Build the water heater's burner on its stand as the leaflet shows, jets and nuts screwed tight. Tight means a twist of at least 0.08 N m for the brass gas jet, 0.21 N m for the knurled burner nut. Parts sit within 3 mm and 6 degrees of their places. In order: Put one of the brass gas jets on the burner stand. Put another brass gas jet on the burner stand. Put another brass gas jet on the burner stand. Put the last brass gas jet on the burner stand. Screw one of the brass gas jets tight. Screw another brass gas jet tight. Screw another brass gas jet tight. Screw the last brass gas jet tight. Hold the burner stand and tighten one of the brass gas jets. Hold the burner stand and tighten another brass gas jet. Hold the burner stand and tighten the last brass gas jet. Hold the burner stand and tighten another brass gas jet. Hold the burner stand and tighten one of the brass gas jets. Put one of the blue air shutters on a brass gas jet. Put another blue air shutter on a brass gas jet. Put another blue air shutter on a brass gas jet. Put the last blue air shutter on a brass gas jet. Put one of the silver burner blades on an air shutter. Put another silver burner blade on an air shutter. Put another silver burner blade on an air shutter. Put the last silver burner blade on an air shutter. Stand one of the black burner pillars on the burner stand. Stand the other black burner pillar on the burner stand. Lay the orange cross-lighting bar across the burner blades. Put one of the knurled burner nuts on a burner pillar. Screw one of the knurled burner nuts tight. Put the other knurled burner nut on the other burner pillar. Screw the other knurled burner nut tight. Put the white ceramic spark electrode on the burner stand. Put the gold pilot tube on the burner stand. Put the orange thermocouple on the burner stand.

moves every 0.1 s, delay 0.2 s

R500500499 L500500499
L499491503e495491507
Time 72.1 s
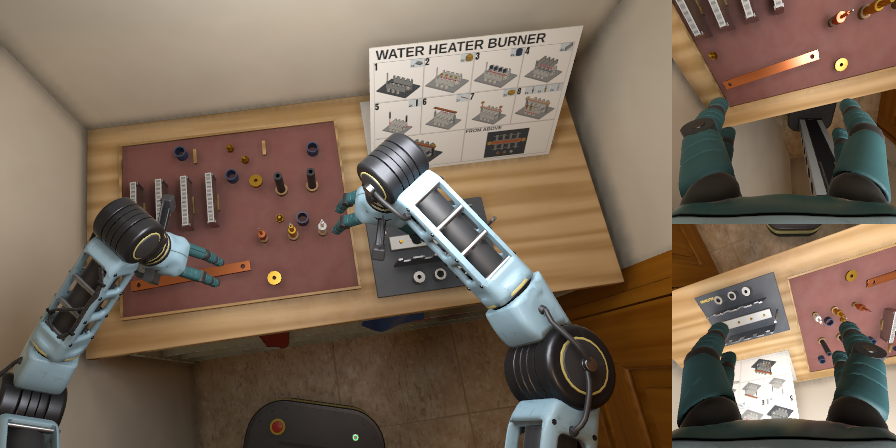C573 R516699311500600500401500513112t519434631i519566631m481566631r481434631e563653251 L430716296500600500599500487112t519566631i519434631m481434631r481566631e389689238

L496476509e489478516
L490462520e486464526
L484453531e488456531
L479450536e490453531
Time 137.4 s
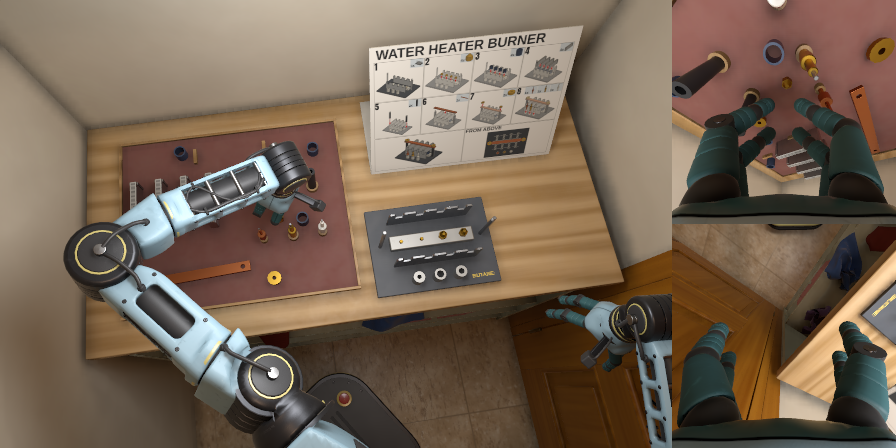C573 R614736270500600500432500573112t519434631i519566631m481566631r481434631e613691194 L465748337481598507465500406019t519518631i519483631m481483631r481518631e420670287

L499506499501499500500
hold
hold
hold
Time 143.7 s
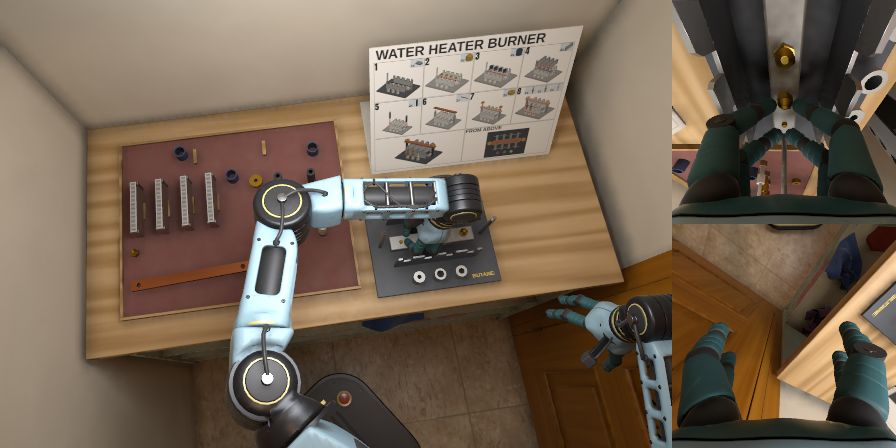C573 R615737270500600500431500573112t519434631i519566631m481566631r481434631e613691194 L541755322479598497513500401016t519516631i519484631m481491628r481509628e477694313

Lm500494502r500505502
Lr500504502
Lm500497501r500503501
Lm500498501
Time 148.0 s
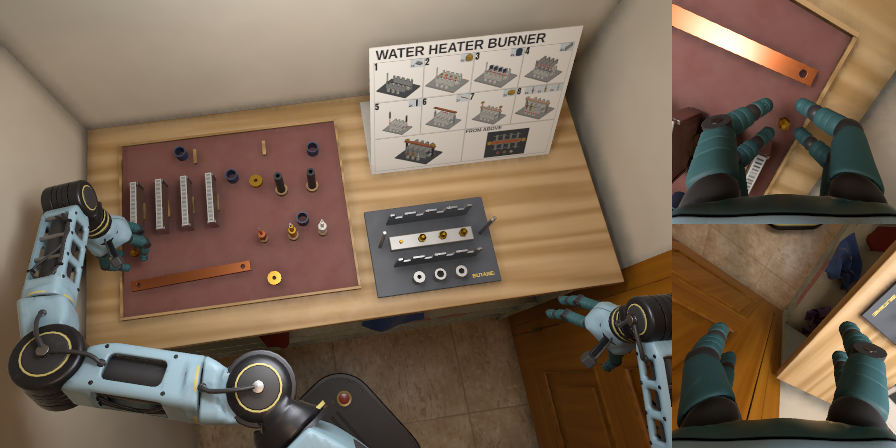C573 R614736270500600500431500573112t519434631i519566631m481566631r481434631e613691194 L392758312511598482416500446022t519519631i519481631m481481631r481519631e405676253

hold
L500503499
Lt500495500i500504500m500504500r500496500
hold
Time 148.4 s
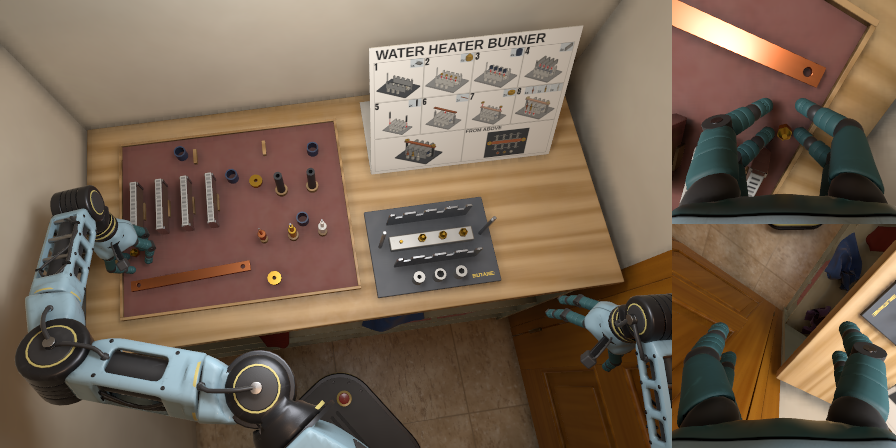C573 R614736270500600500432500573112t519434631i519566631m481566631r481434631e613691194 L392763312511598482415500447022t519519631i519481631m481481631r481519631e406679254

Li500504500m500504500r500496500
Lt500497499i500504499m500505499r500496499
L500501499t500491497i500514495m500515495r500486495
Lt500486494i500522490m500523490r500478490
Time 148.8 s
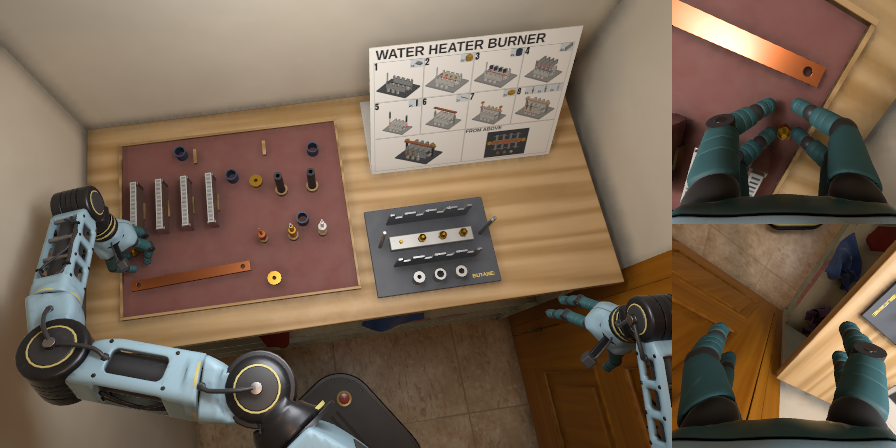C573 R614736270500600500432500573112t519434631i519566631m481566631r481434631e613691194 L392763312511598482415500447012t519514631i519485631m481485631r481515631e406679254

Li500517492m500520490
Lt500507503i500491504m500498501r500500501
Lt500508503i500490504
Lt500506503m500498501r500500501
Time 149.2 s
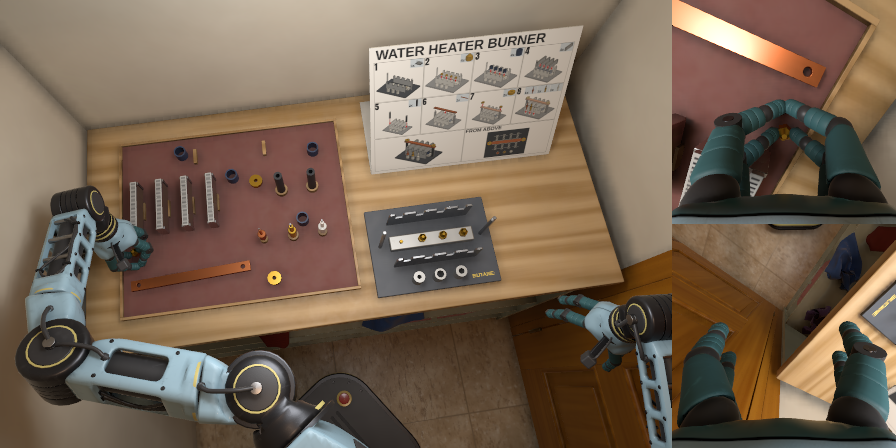C573 R614736270500600500431500573112t519434631i519566631m481566631r481434631e613691194 L392763312511598482415500447000t519508629i519494628m481487630r481514631e406679254

hold
hold
hold
L501483499
L505463500500499500500r500499500
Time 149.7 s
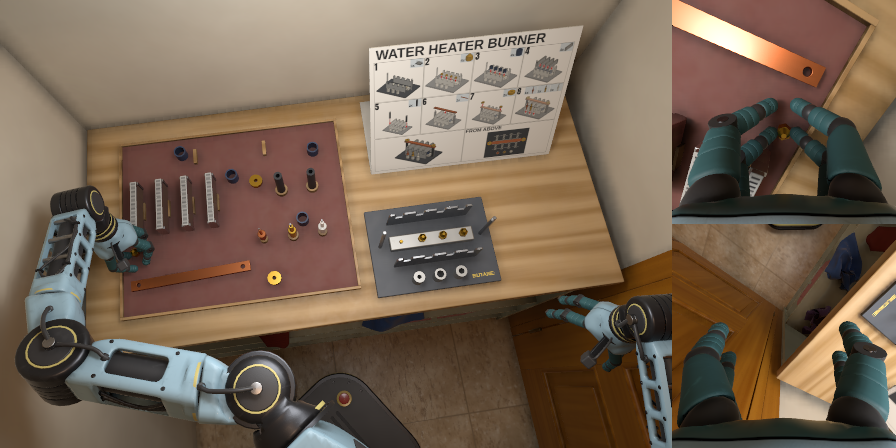C573 R614736270500600500431500573112t519434631i519566631m481566631r481434631e613691194 L392763312511598482415500447012t519514632i519486631m481485631r481515631e406679254

L516442501500496500500m500501500e499479485
L531434502500493500500
L553445504500488500500r500498499
L572463506500484500500m500502499
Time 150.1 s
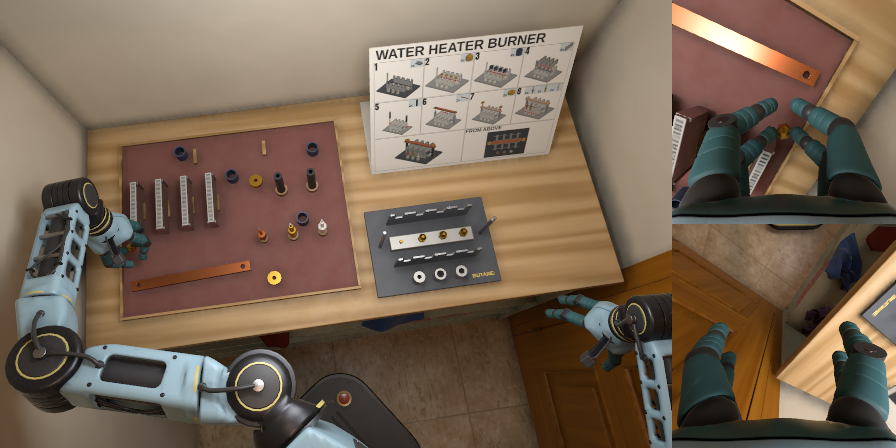C573 R614736270500600500431500573112t519434631i519566631m481566631r481434631e613691194 L394751312511598483417500445012t519514632i519486631m481485632r481515632e405675252

L585480507499481499500
L591488507499480499500
L592491506500480498500m500502499
L593492505500480498500e502500520
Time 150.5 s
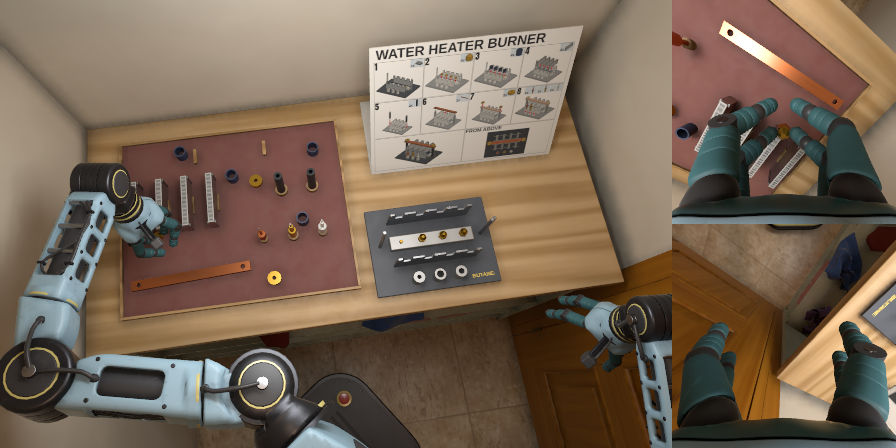C573 R614736270500600500432500573112t519434631i519566631m481566631r481434631e613691194 L420738316513598485429499429012t519514632i519486631m481485631r481514631e406669249

L593492504500479498500m500503499e503502526
L593492504500479498500r500498499e506504535
L593492504500479498500e509504542
L593492503500479498500e513505548
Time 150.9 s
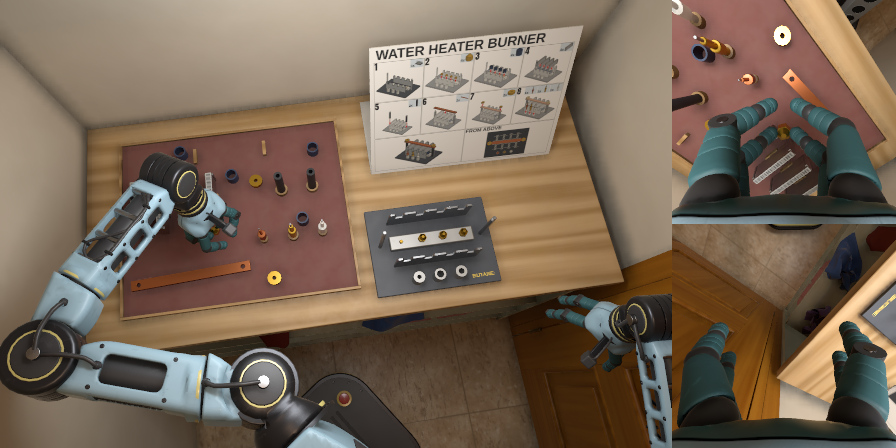C573 R614736270500600500432500573112t519434631i519566631m481566631r481434631e613691194 L450736318516598489447499415012t519514632i519486631m481485631r481515631e407668257

L594492502500479498500e519507555
L593492501500479499500e525511560
L594492500501479499500e532516563
L594491500501479498500m500503499r500497499
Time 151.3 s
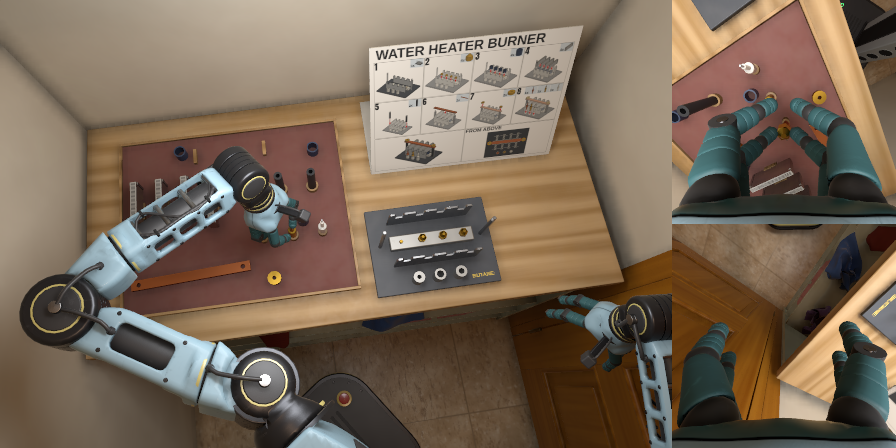C573 R614736270500600500431500573112t519434631i519566631m481566631r481434631e613691194 L476733320518598492465499406012t519514632i519486631m481485631r481515631e410669269

L594491499501479498500
L594492498500479498500
L593496498500479498500
L589504497501479499500m500504499
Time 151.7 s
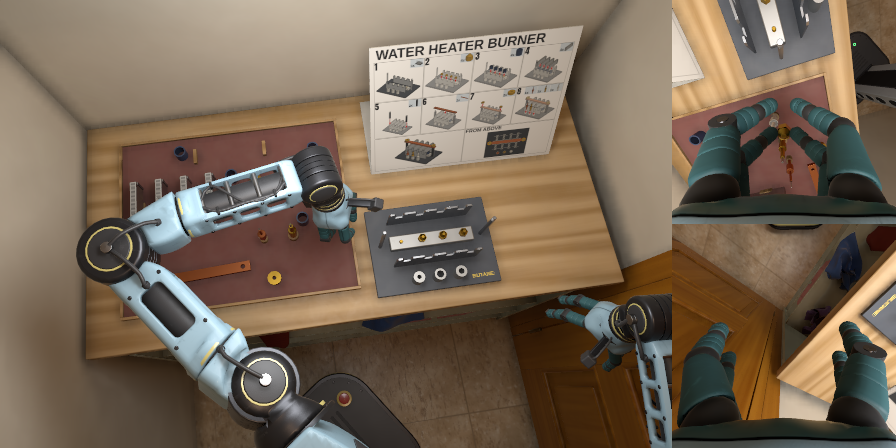C573 R614736270500600500432500573112t519434631i519566631m481566631r481434631e613691194 L509730321519598497490499400012t519514632i519486631m481485631r481514631e427677296

L573526497501483499500
L553547497501487499500
L531558497
R499500499 L515555498501496498500
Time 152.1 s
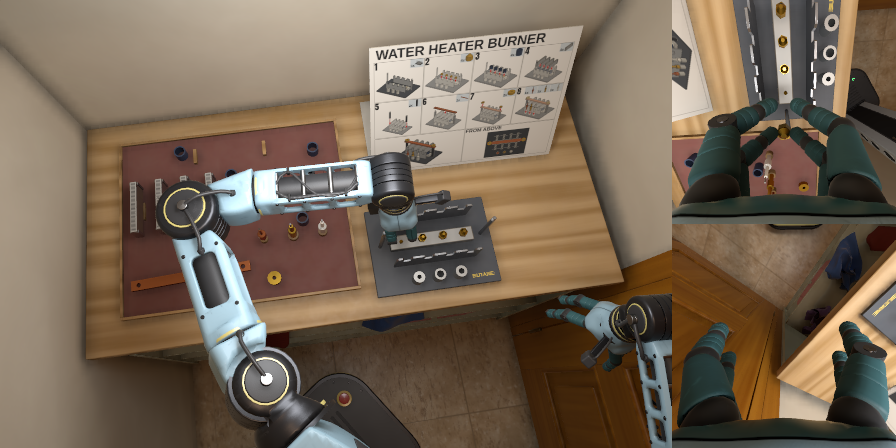C573 R615737270500600500432500573112t519434631i519566631m481566631r481434631e613691194 L535736321519598501510499401012t519514632i519486631m481486631r481514631e448685309

L505537498
L502520498
hold
Lr500496499
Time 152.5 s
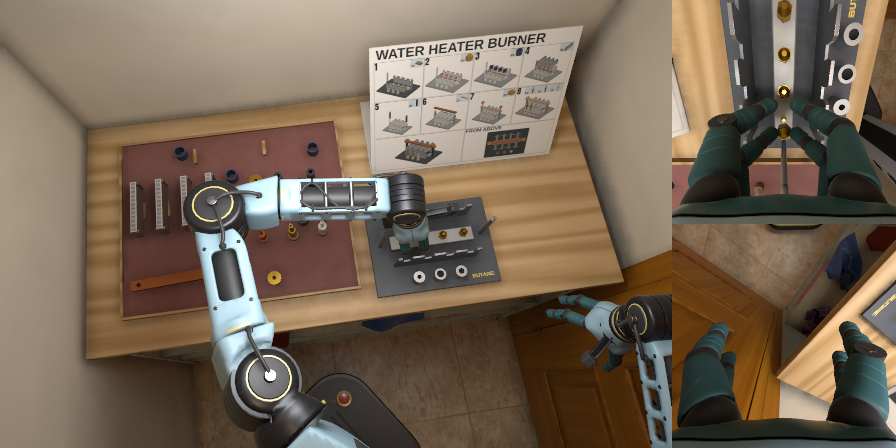C573 R614736270500600500432500573112t519434631i519566631m481566631r481434631e613691194 L538750321520598502514499401012t519514632i519486631m481486631r481514631e452690310

hold
hold
L499507500501500500500
L499514500e500501500
L499519500e501502500
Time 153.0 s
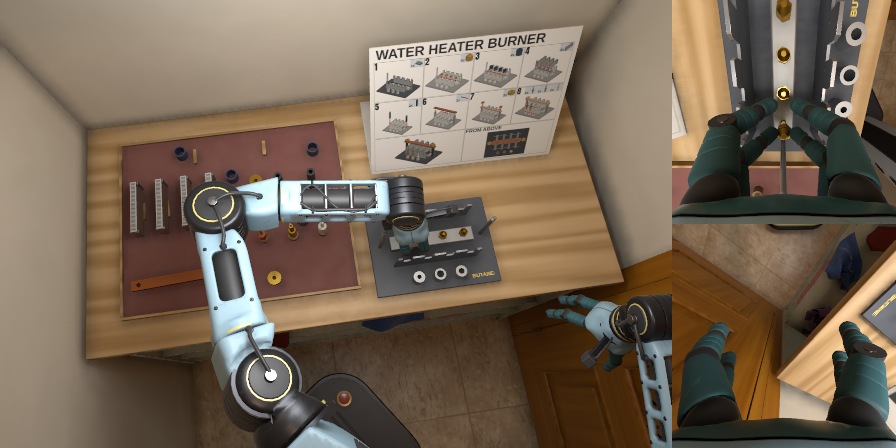C573 R615736270500600500432500573112t519434631i519566631m481566631r481434631e613691194 L539751321520598502514499401012t519514632i519486631m481486631r481514631e452690310

L499518500e501502500
L499513499e501502500
L499507499
Lr500496499
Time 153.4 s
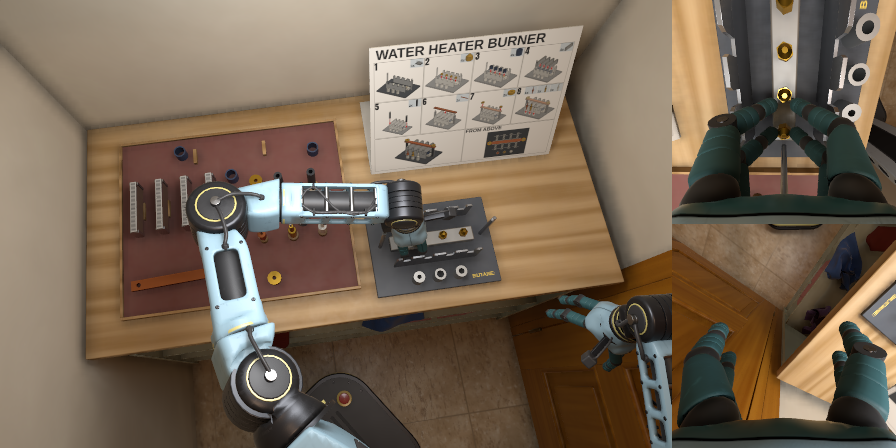C573 R615736270500600500431500573112t519434631i519566631m481566631r481434631e613691194 L538756321520598503514500401012t519514632i519486631m481486631r481514631e452691310

hold
hold
Lt500503499i500498500m500500499r500498499
Lm500499499r500499499
Lt500502500
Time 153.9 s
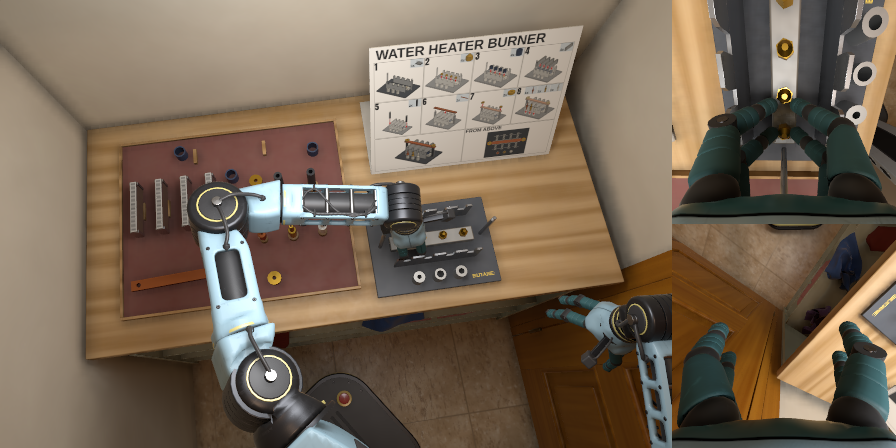C573 R615736270500600500432500573112t519434631i519566631m481566631r481434631e613691194 L538757321520598503514500401013t519514631i519485631m481486631r481515631e452691310

Lm500499500r500499499
L499495500r500500499
L499484500m500498501
L500473500
L500466499r500501500
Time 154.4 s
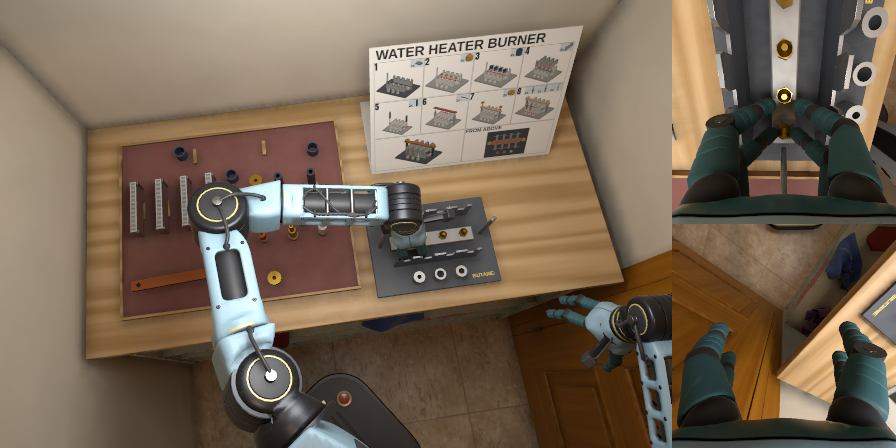C573 R615736270500600500432500573112t519434631i519566631m481566631r481434631e613691194 L538757321520598503514500401016t519517631i519484631m481485631r481515631e452691310

L500467498r500502501
L500472499
L500480499
hold
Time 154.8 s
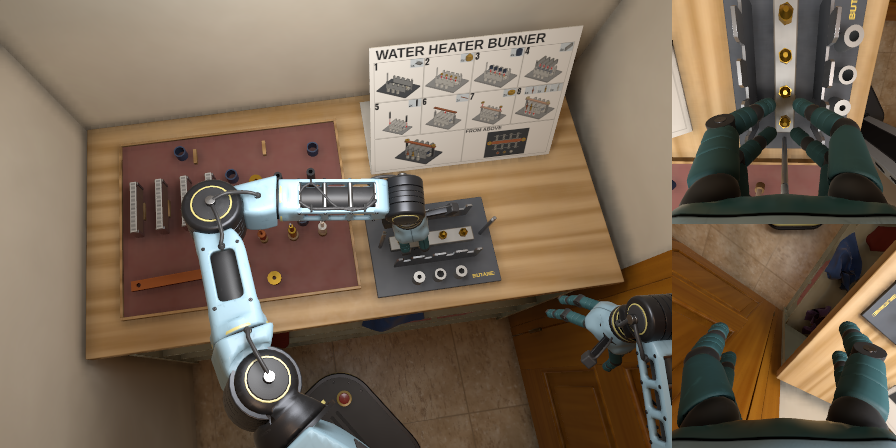C573 R615736270500600500431500573112t519434631i519566631m481566631r481434631e613691194 L538746321520598503514500401016t519516631i519484631m481484631r481516631e451688310

hold
hold
L499500499
hold
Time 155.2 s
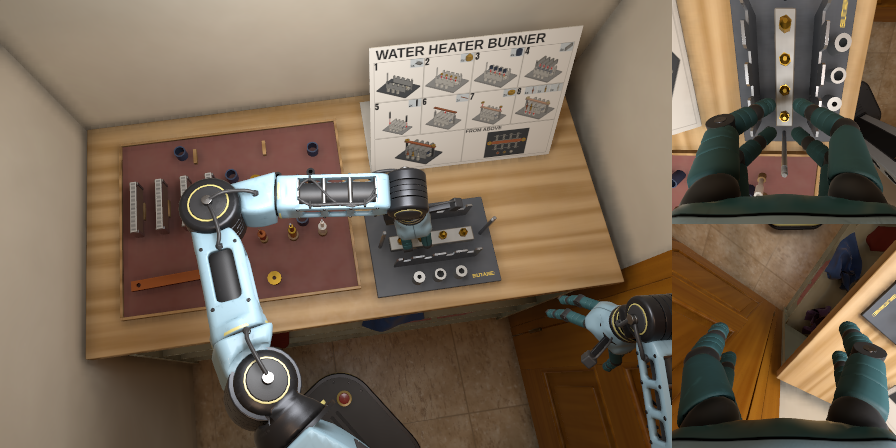C573 R615736270500600500431500573112t519434631i519566631m481566631r481434631e613691194 L538742321520598503514500401016t519516631i519484631m481484631r481517631e451687310

Lt500506500i500494500m500494500r500506500
Lt500518500i500482500m500482500r500518500
Lt500529500i500471500m500471500r500529500
Lt500535500i500464500m500464500r500536500
Lt500530500i500465500m500466500r500533500
Lm500476499r500523499
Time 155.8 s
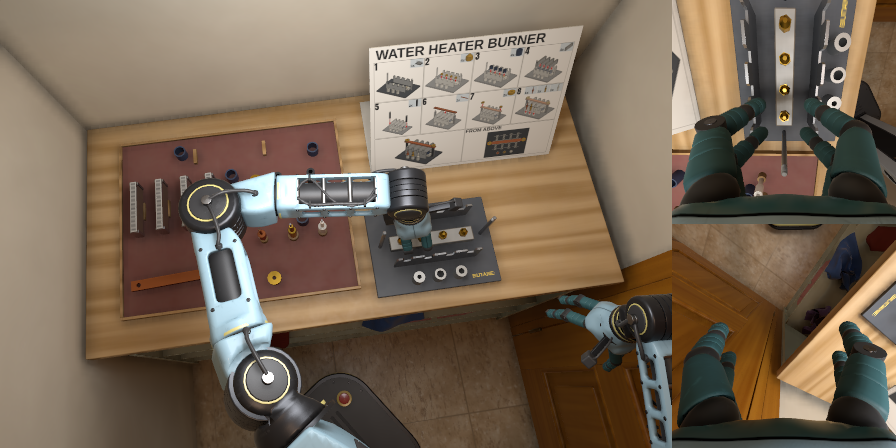C573 R615736270500600500431500573112t519434631i519566631m481566631r481434631e613691194 L538742321520598503514500401049t519534632i519469632m481469632r481532632e451687310

Lt500510499
Li500496499
Lm500499499
L499502501500500501500
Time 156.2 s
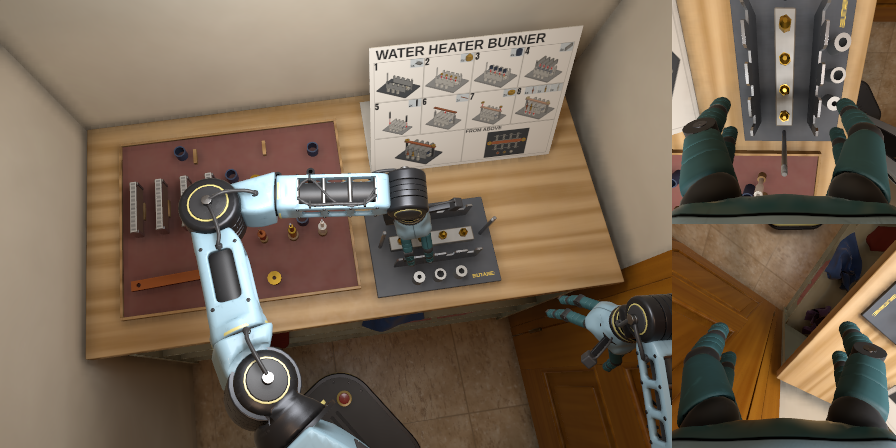C573 R615736270500600500432500573112t519434631i519566631m481566631r481434631e613691194 L538742321520598503514500401112t519565632i519434632m481434632r481565631e451687310

L493511513499500507500
L488522527499500514500
L485531533498500517500
L486533530498500516500
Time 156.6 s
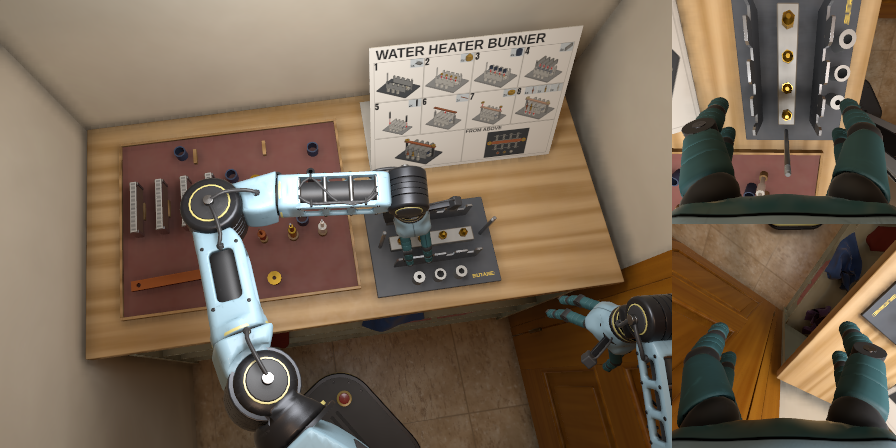C573 R614736270500600500431500573112t519434631i519566631m481566631r481434631e613691194 L537744325515599502514500401112t519566631i519434631m481434631r481566631e453688311

L490524519
hold
L497505502501500502500
hold
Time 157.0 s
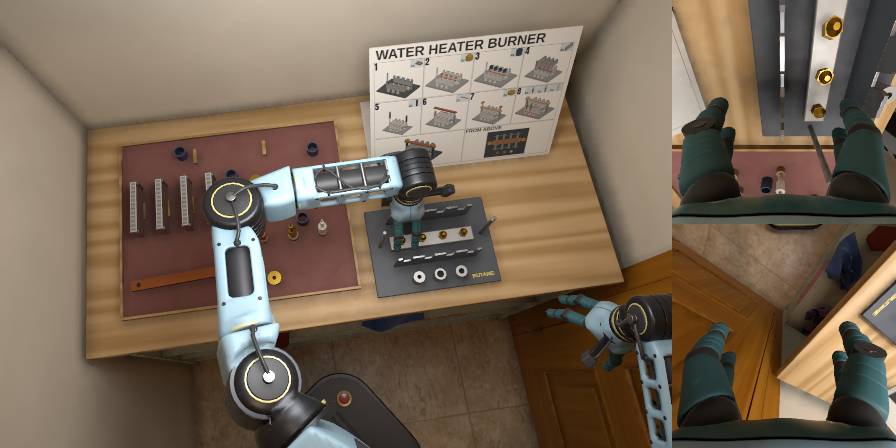C573 R615737270500600500431500573112t519434631i519566631m481566631r481434631e613691194 L533753333501600499514499401112t519566631i519434631m481434631r481566631e459691312

hold
hold
L500508500
L501515500
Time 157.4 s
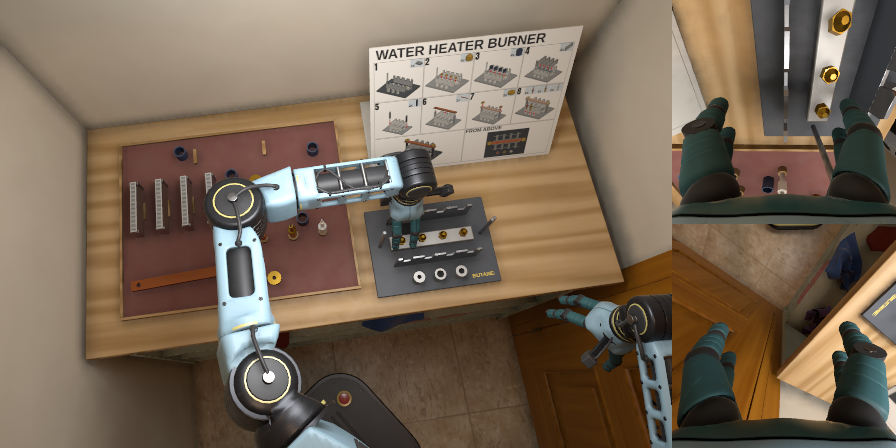C573 R615737270500600500432500573112t519434631i519566631m481566631r481434631e613691194 L532753333500600500514500401112t519566631i519434631m481434631r481566631e459691312

L506517497
L510513498
L508508515e514501502
L501504534
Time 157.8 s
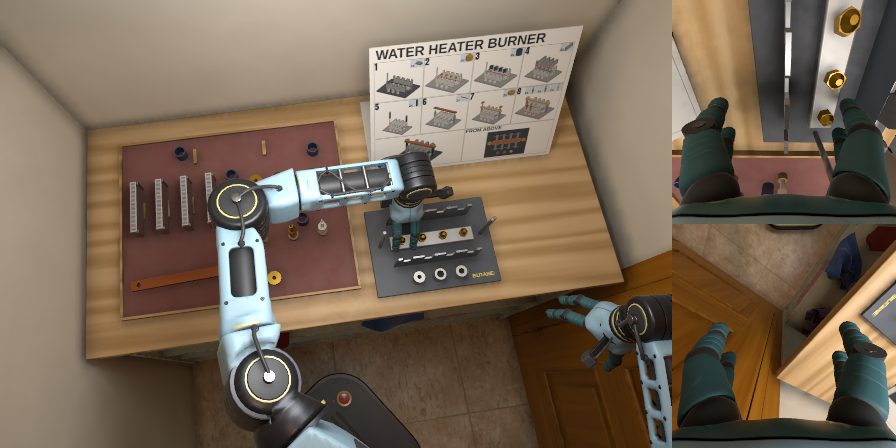C573 R614736270500600500431500573112t519434631i519566631m481566631r481434631e613691194 L533757333500600500514500401112t519566631i519434631m481434631r481566631e460692312

L488501535
L478500520
L480501490r500484508
L490501464501499500500r500492503
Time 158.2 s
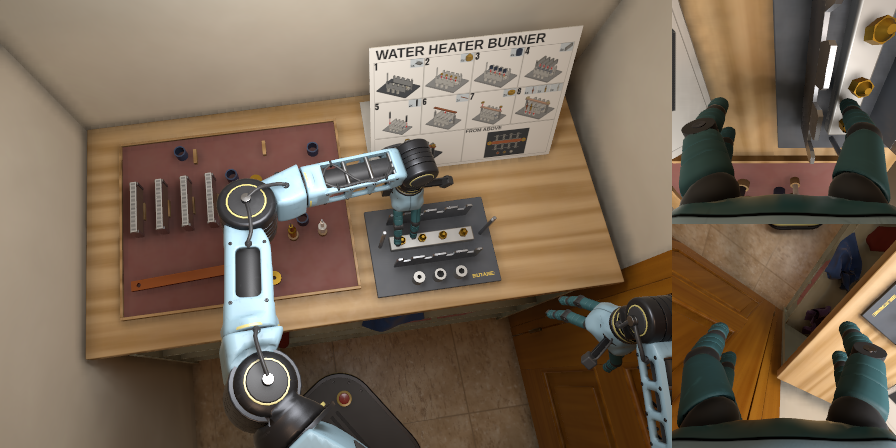C573 R614736270500600500431500573112t519434631i519566631m481566631r481434631e613691194 L533758341500600499513499401112t519566631i519434631m481434631r481576626e464692312

L508499462r500498501
L520501476
L519501508t498508497
L509501535t499502499
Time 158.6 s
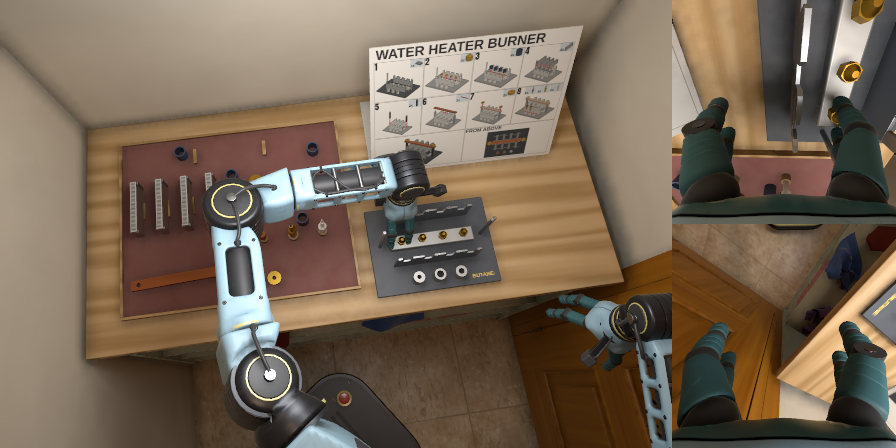C573 R615736270500600500432500573112t519434631i519566631m481566631r481434631e613691194 L532758333500600500515500401112t519564632i519434631m481434631r481565631e459692311

L491501536
L478500521
L480501490r500483508
L490501464r500491503e479495497
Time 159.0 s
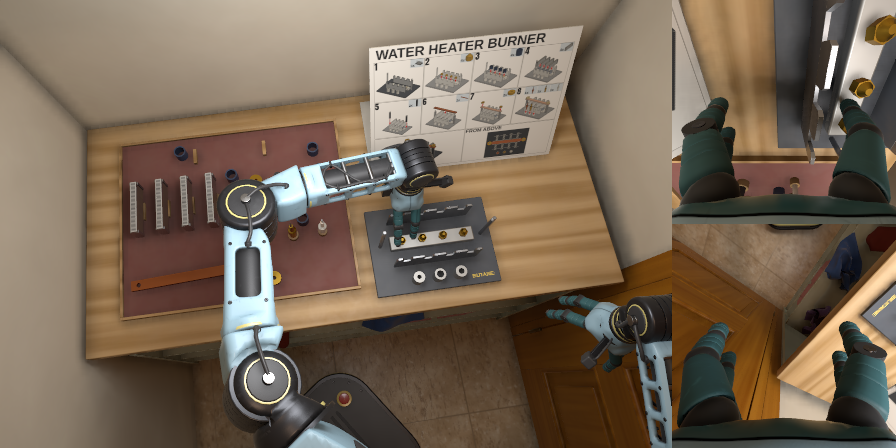C573 R614736270500600500431500573112t519434631i519566631m481566631r481434631e613691194 L533758341500600499514500401112t518566631i519434631m481434631r481577626e464693312

L508500462r500498501e497498500
L520501476
L518501508t498509497
L509500535t500503499
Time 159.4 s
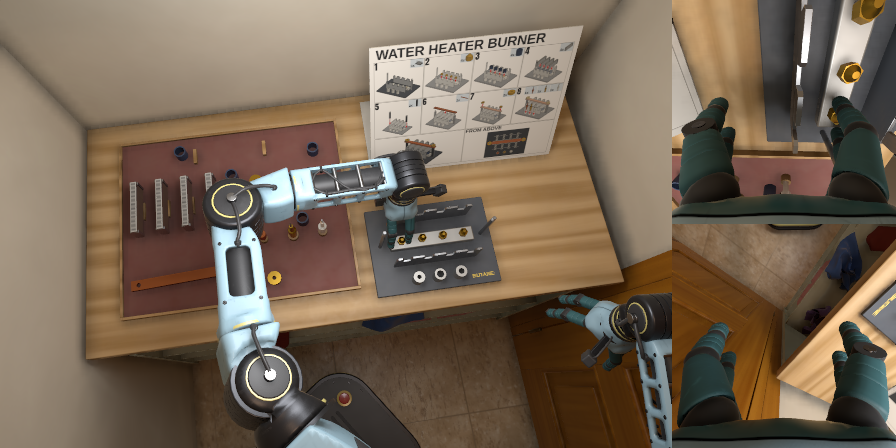C573 R615737270500600500432500573112t519434631i519566631m481566631r481434631e613691194 L532759333500600500515500401112t519564632i519434631m481434631r481565631e459692312

L491501537t500500499
L479500521t500499500
L481500490r500484507
L491501463r500492503
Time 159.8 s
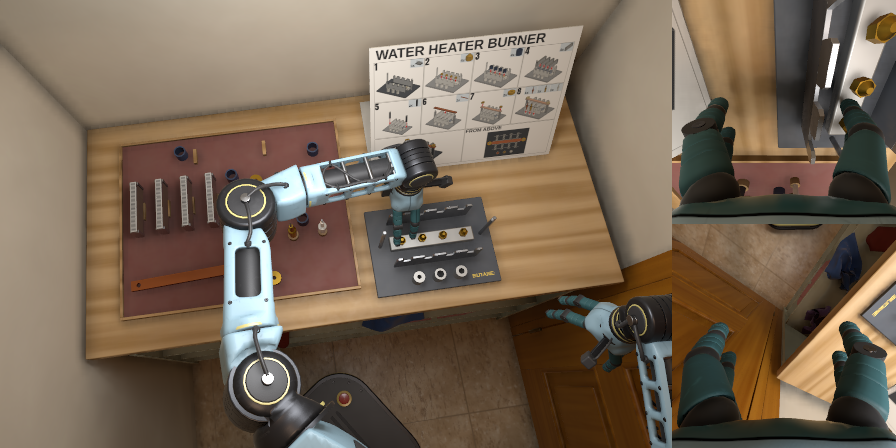C573 R614736270500600500431500573112t519434631i519566631m481566631r481434631e613691194 L533758341500600499514500401112t518566631i519434631m481434631r481576627e464693312

L508499462r500498501
L520501477r500501500
L518502509t498508498
L509501536t500502499
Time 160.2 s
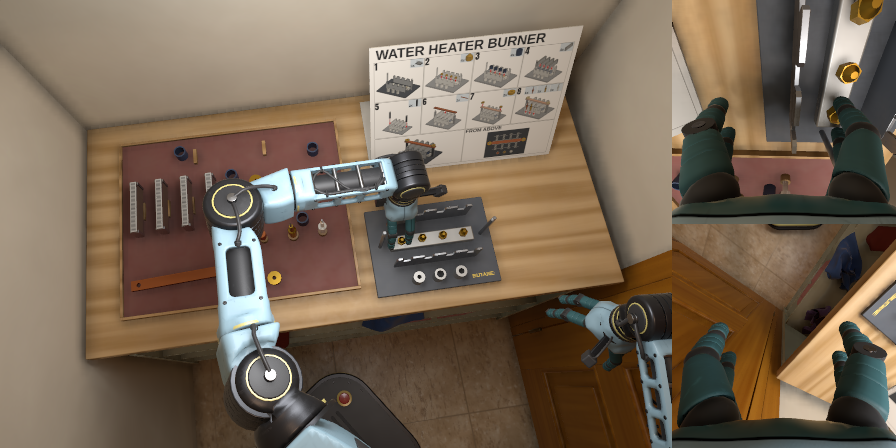C573 R615737270500600500432500573112t519434631i519566631m481566631r481434631e613691194 L531758333500600500515500401112t519563632i519434631m481434631r481565632e458692311

L491501536
L478500520t500499500r500493503e486493499
L480501489r500483508
L490501464
